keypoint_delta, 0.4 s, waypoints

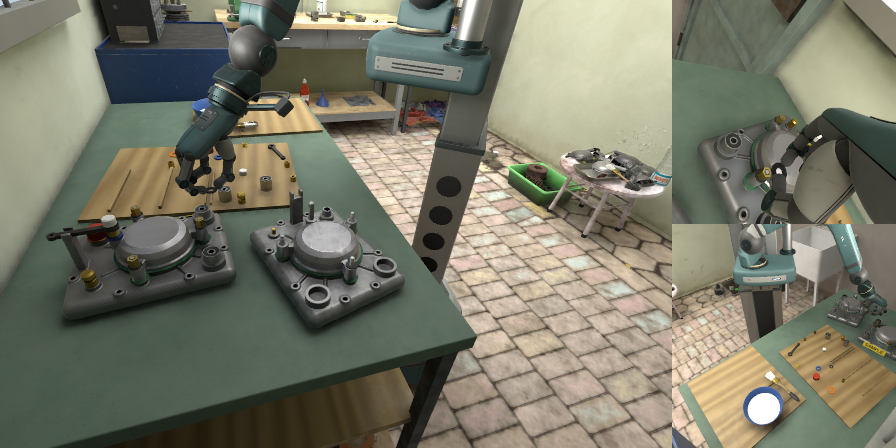R -196 324 519, -3 100 -3, -68 -4 -74, 6, tips 19 31 107, 18 60 109, 7 44 63. Base. Camera 1251, 3 59 81, 100 -6 0

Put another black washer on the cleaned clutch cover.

R594502461496499498509500503t498506497i501492496m500501500 B500500500
